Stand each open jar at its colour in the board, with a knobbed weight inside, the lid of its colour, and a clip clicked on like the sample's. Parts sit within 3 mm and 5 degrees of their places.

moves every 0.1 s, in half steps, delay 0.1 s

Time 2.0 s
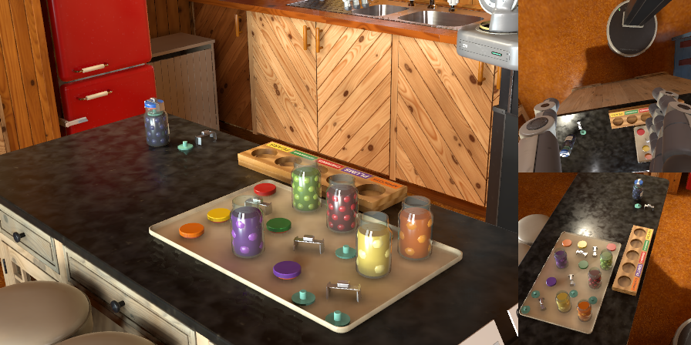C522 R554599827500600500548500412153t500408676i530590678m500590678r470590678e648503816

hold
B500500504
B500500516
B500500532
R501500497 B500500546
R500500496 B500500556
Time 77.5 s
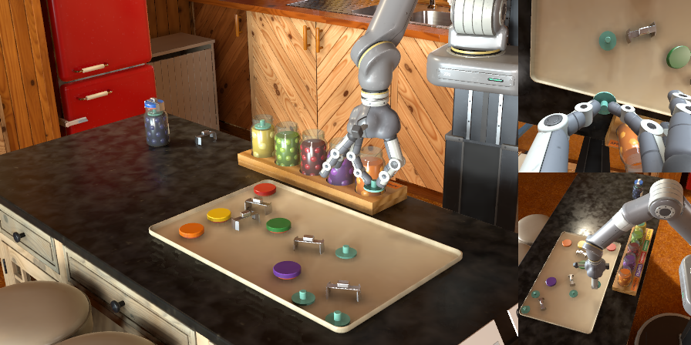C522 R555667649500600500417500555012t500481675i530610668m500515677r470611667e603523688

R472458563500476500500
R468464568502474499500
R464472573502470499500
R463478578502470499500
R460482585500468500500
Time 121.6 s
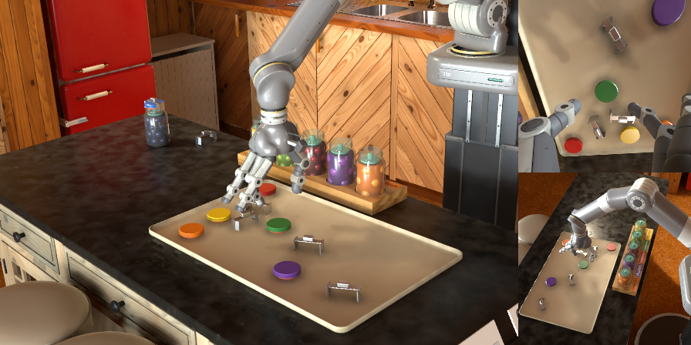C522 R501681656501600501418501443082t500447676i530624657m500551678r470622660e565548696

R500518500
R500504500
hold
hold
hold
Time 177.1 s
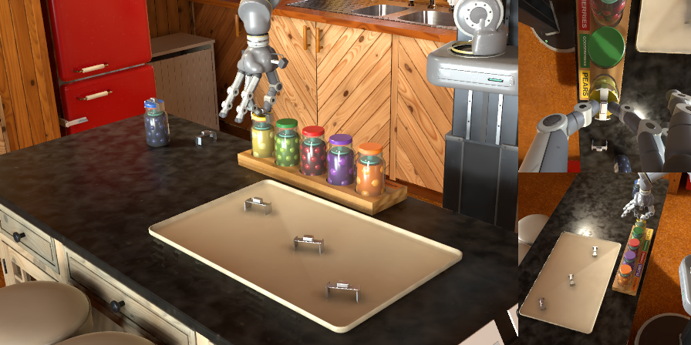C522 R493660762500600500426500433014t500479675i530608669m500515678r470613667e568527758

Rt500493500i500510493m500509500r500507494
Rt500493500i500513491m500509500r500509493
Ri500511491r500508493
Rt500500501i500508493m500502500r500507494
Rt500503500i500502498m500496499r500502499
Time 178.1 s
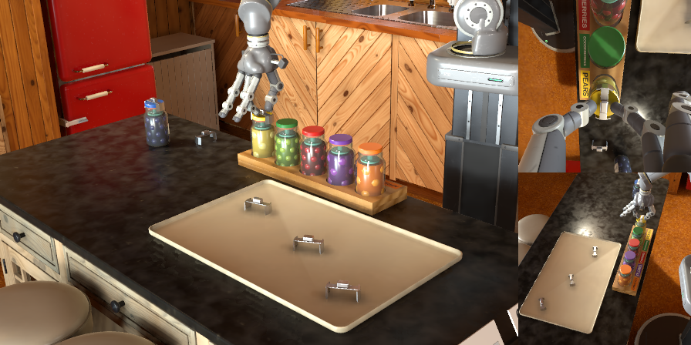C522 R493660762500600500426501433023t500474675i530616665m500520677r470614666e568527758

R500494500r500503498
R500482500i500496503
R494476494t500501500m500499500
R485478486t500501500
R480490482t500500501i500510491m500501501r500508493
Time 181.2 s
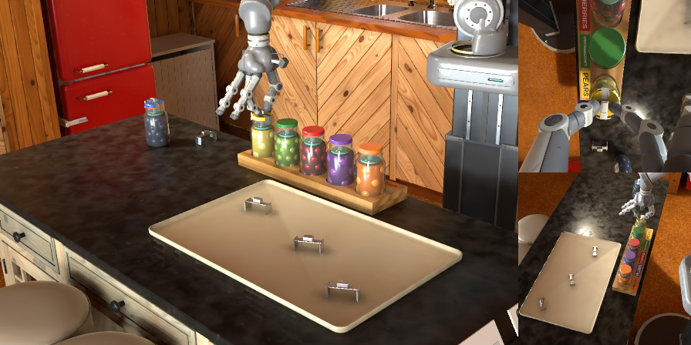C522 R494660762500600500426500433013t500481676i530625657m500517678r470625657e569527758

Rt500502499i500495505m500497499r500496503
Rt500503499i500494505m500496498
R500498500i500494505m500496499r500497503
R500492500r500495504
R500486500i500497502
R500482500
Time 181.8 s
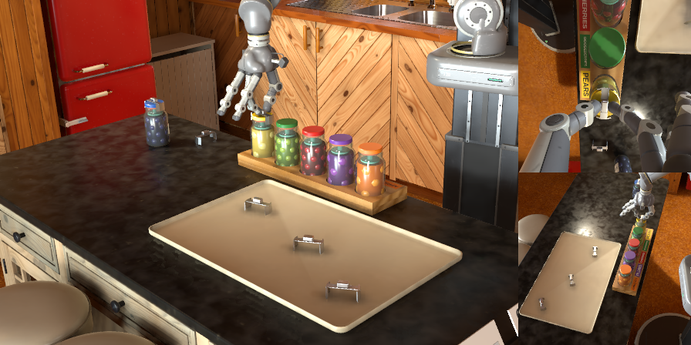C522 R494660762500600500426500433011t500482676i530617663m500516678r470620661e569527758

R500486500i500499501
Rt500502499r500499501
Rm500499500
Rt500501500i500508494r500507494
Ri500504496m500499500r500504496
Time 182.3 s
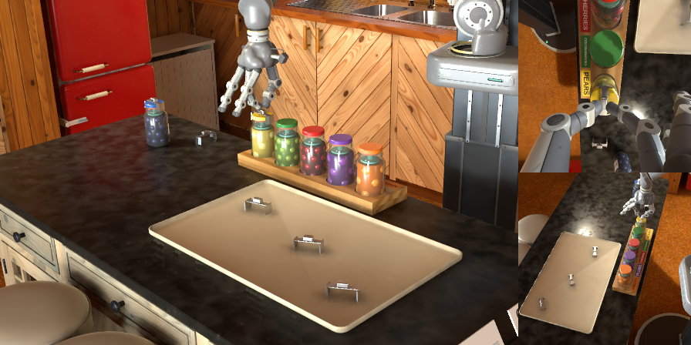C522 R494657762500600500426500433004t500485675i530616664m500512677r470616664e570525757

Ri500501499r500502499
Rt500500501i500504496m500501501r500505496
hold
hold
R501488495t500491500m500509500
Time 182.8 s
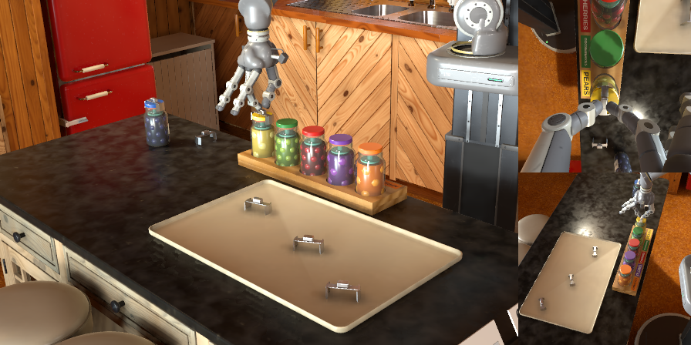C522 R494657762500600500426500433005t500485676i530623658m500513678r470624658e570525757

R502478485t500487500m500513500
R510480454
R517488423500498500500t500493500
R521498402502496499500
R521504394503494501500
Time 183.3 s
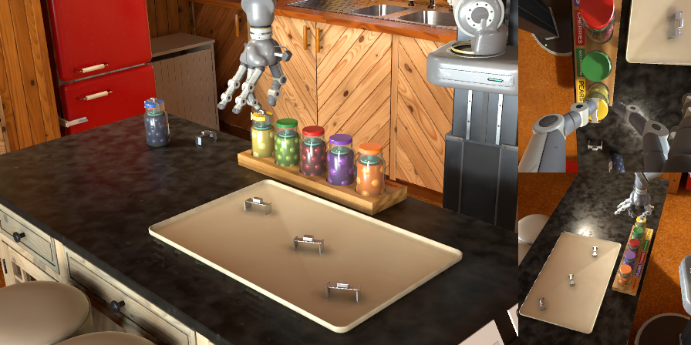C522 R496653750500600500426500433029t500473676i530624657m500525678r470625657e573522753

R521504394501492502500
R522504396501492502500e506494464
R522506396501490502500
R523506393501488502500
R522504392502488503500
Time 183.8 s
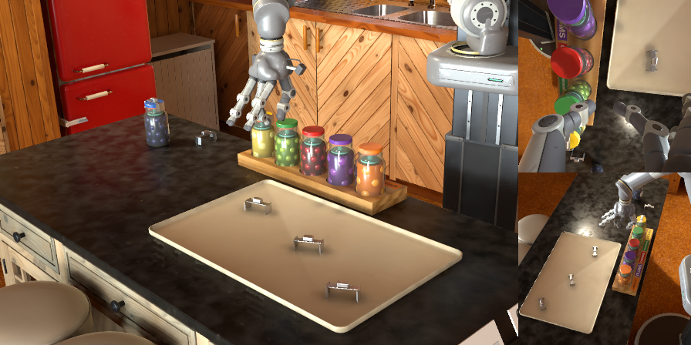C522 R502655721498600502432500427030t500473676i530624657m500526678r470625657e574520741

R523504393502488503500
R524504395501488502500
R521506394501488502500
R521506394502488503500
R523506393502488503500
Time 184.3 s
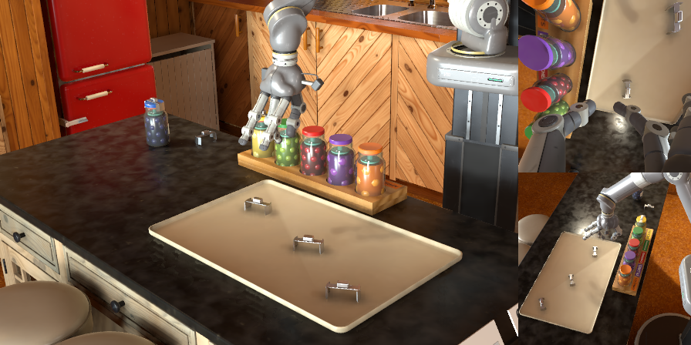C522 R508656691496600504441500419030t500473676i530624657m500526678r470625657e575521727

R523504393502488503500
R522504396502486503500
R522506396499488503500
R521506394499488503500
R522506396500488504500
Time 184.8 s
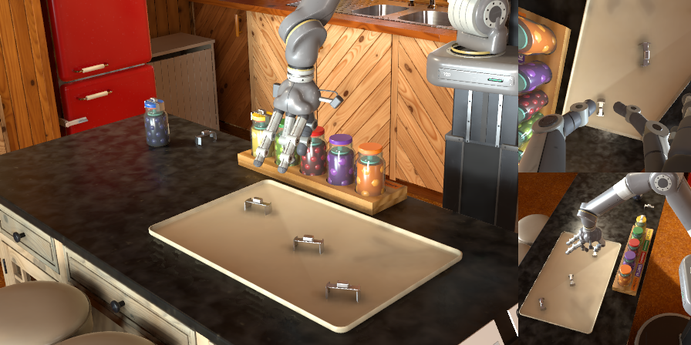C522 R514658662493600505450500413030t500473676i530624657m500526678r470625657e576526712

R524504395500488504500
R523504393502488503500
R521506394502486503500
R521506394500488504500
R522506396500488504500
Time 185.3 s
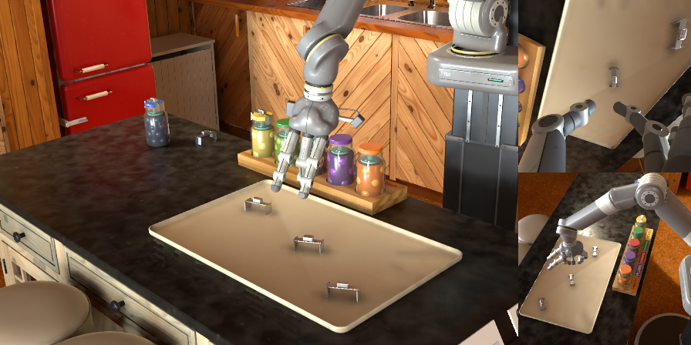C522 R520659632489599506461501408030t500473676i530624657m500526678r470625657e577534696

R524506395499488503500
R522510396499488503500
R522514396500488504500
R522518396500490504500
R520524400498492504500
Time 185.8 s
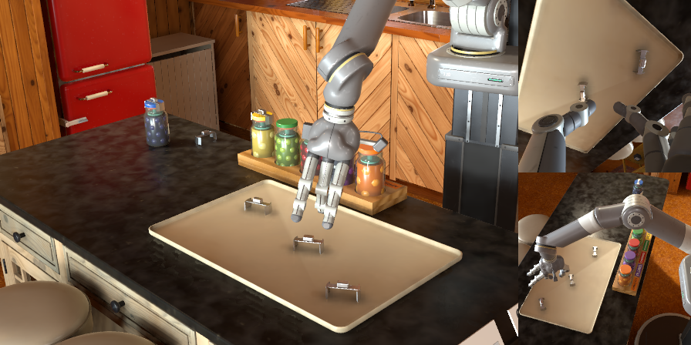C522 R526662604485599506471501404030t500473676i530624657m500526678r470625657e580548679

R518532408498494504500
R514538422499494503500
R514544434
R510550450
R506554466
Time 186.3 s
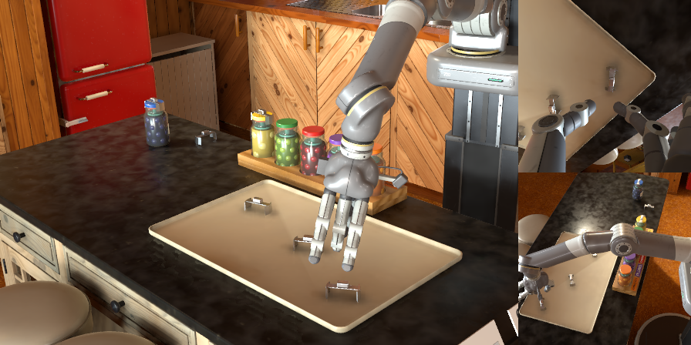C522 R531672581484599505476501403030t500473676i530624657m500526678r470625657e584572663

R501548483
R500536493
R501518497
hold
R500500500
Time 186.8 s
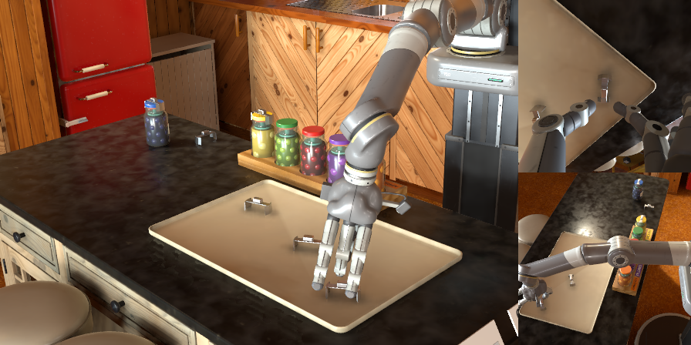C522 R532682578483598504476500403030t500473676i530624657m500526678r470625657e586586659

hold
hold
R500510500t500505500m500494500
R500522500
R500538500500502500500t500505500
R500544500t500505500m500494500
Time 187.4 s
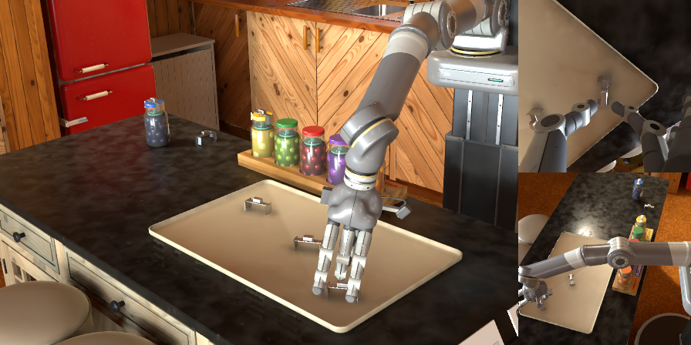C522 R532685578483599504476500403022t500476676i530624657m500521678r470625657e586588659

R500538500t500505500m500494500
R499526498t500505500m500494500
Rt500505500m500494500
Rt500501499m500498499
Rt500503498i500498502m500494497r500499501
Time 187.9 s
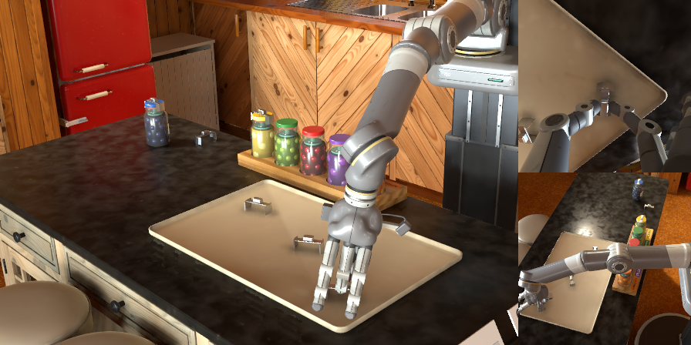C522 R532692577483598504475500403011t500481676i530624657m500515679r470625657e586595659

Rt500506497i500496504m500490495r500495504
Rt500508497i500493506m500488495r500492507
R500500500i500492506r500492507
Ri500492506r500492506
Ri500492506r500492506
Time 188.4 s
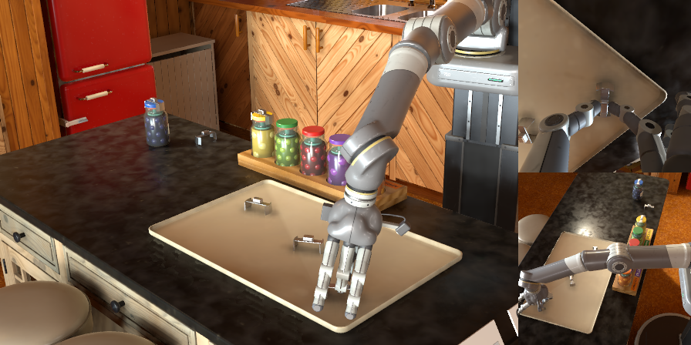C522 R532692578483598504475500403009t500482675i530617663m500514678r470617663e586595659

Ri500492505r500492505
Ri500492505r500492505
R501498502t500509497i500492505m500486494
R499484503t500514494i500493504m500477489r500494503
R498468504t500517492i500492504m500472486r500494503
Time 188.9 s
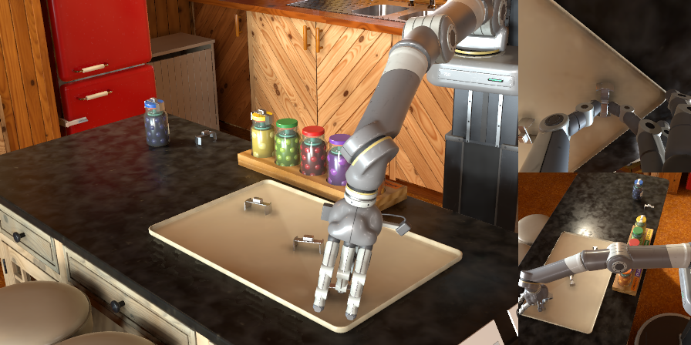C522 R532692578483598504475500403009t500482675i530606670m500514678r470606671e586595659

R496456521t500517492i500492504r500494503
R495454543500502500500i500493504r500493503e475402529
R493456562t500517493i500495503r500494503e471392541
R490466578501504497500r500495502e477398548
R489472588502506499500
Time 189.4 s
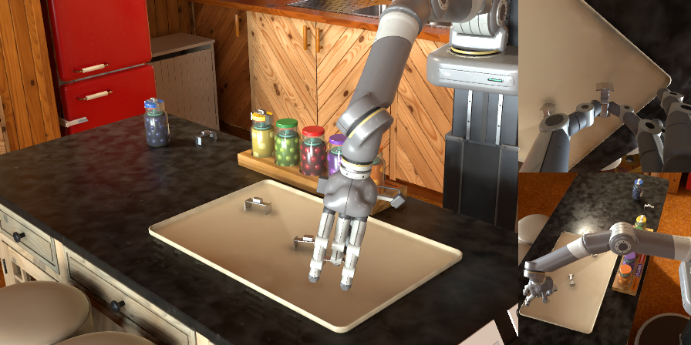C522 R530681588483598504474499403008t500483675i530596676m500514678r470597675e582574665

R488474598502508499500
R488474605502510499500
R487474608502512499500
R488476605502514499500
R487476603502514499500
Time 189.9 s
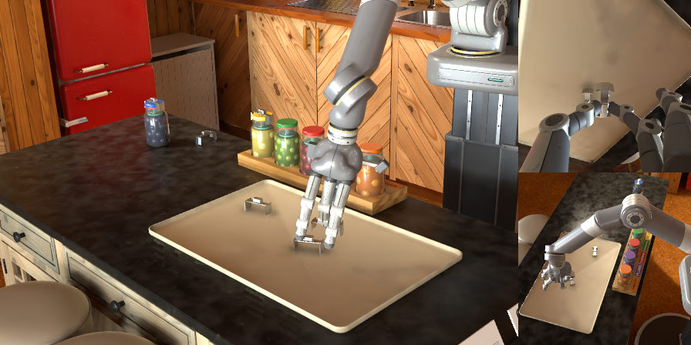C522 R527674616483598505465499406008t500483675i530595676m500514678r470595676e578549679

R486476606502512499500
R486476606502512499500
R486474606502514499500
R487474603502514499500
R487476603502514499500
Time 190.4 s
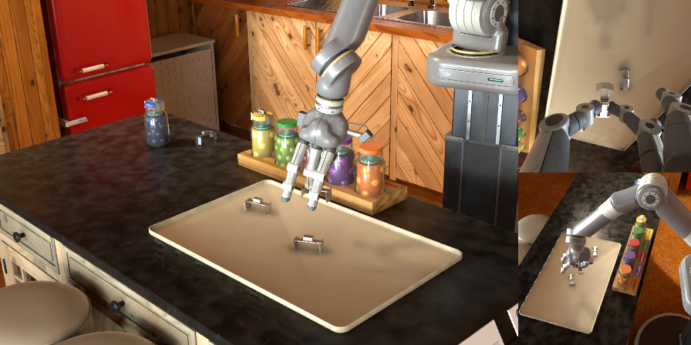C522 R523667645484598508454499411008t500483675i530595676m500514678r470595676e579533695

R485476604502514499500
R485476604502512499500
R488476605502512499500
R488476605502514499500
R487474603500514500500
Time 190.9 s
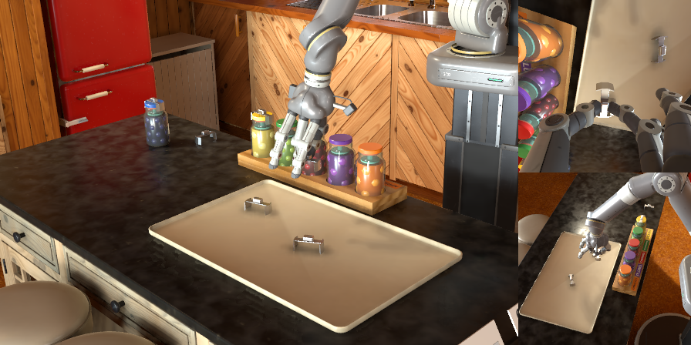C522 R519660674485598510443500418008t500483675i530595676m500514678r470595676e582522710

R485474604500514500500
R485476604502514499500
R487476603502514499500e508480553
R487476603502512499500e511482554
R486474606502512499500e516484546
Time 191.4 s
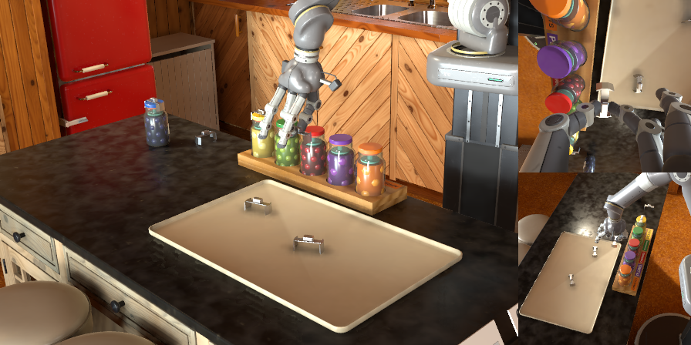C522 R515653703487598511433500426008t500483675i530595676m500514678r470595676e585515725

R486476606500512500500e516486542
R485476604500510500500
R486482606502508499500
R488490600502506499500
R489506588
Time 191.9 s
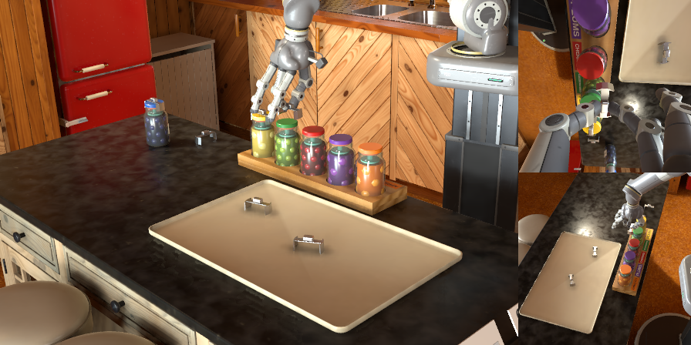C522 R512648732488599513426500432008t500483675i530595676m500514678r470595676e589511737

R491518563
R496528533
R499526510
R501512502
R500502500
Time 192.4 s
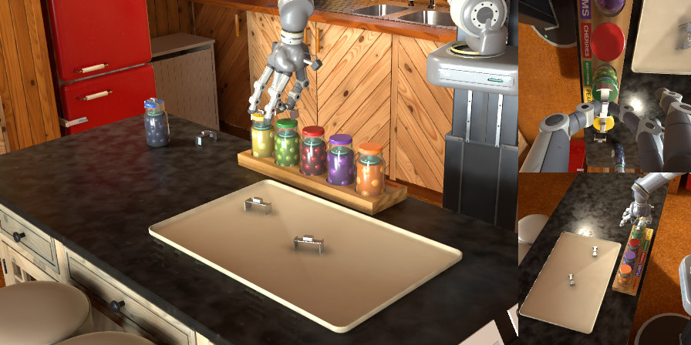C522 R510653744489599513426501433008t500483675i530595676m500514678r470595676e586513741

hold
hold
hold
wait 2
R502506499t500514494i500499500m500475488r500499500
R502512496t500510496m500481491
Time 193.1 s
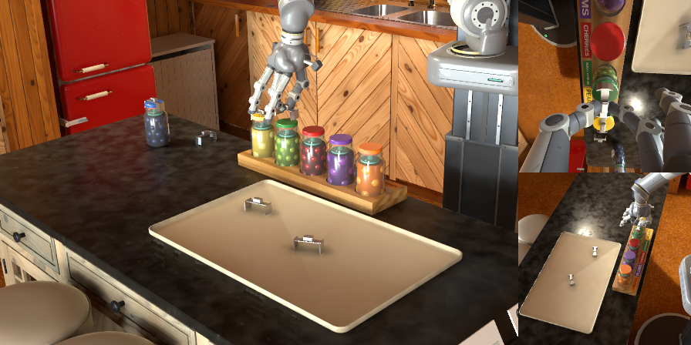C522 R510653744489598513426500433008t500483675i530595676m500514678r470595676e586513741

R502516496t500508498m500485494
R502518499t500506498m500488495
R500518500t500505498m500490496
R500518500t500504499m500492497r500501500
R500516500i500502499m500493498r500502500
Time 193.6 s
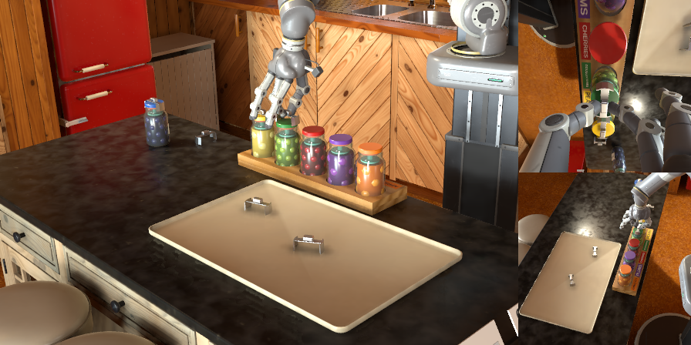C522 R511657744489598513426501433009t500482675i530594676m500514678r470594676e583514741

R500514500t500503499i500504498m500494498r500504499
R500508500i500506497r500506498
Ri500507497m500494498r500507497
Ri500507497r500507496
Rt500502499i500507497m500495498r500506496
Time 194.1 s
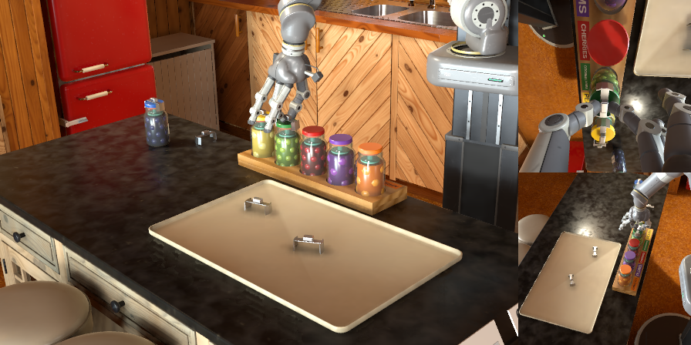C522 R511660744489598513426501433010t500481676i530599674m500515678r470600674e581516740

Ri500506497r500505497
Ri500505497r500505497
Rr500504498
Ri500503498r500503498
Rt500502500i500501499m500497499r500501499
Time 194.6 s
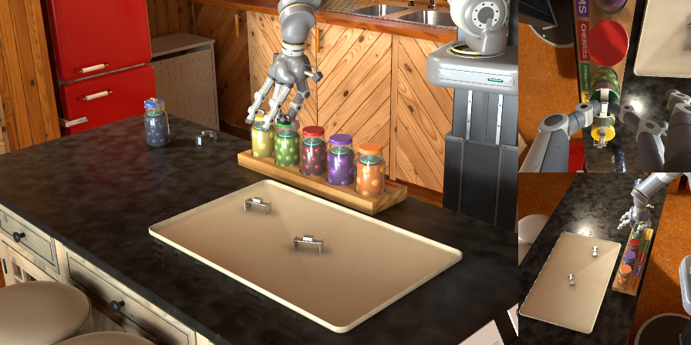C522 R511660744489598513426501433010t500481675i530608669m500515678r470609669e581516740

Rt500501500i500499500m500499500r500499500
Rt500499500i500499501m500501500r500498501
Rt500498500i500499501m500502500r500499501
Rt500496500m500503500
Rt500495500m500505500
Rt500493500i500508495m500507500r500508495
